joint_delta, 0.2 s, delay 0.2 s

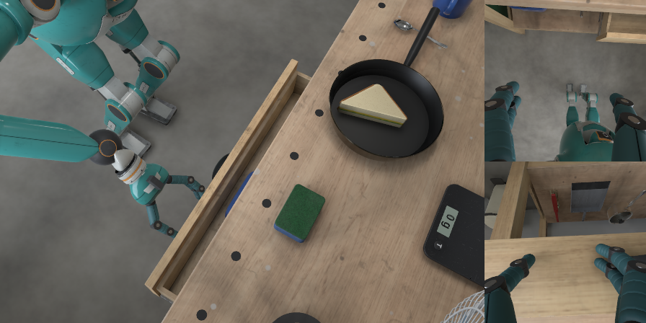R joints 68 107 -59 121 -152 32 173, 581 -408 35, 77 1 -63, -1 100 0, 88, tips 0 -53 146, 12 52 146, -12 51 147. L joints 160 70 -88 88 -56 110 -34, 482 188 355, 0 0 -100, 0 -100 0, 126, tips 0 75 145, 12 -74 147, -12 -74 147. Torso joints 296. Camera 804 -625 976, -18 38 -91, 87 50 4

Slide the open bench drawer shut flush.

R286435743463464525482499t500500500i500501500m500499501 L499500499500500499499500
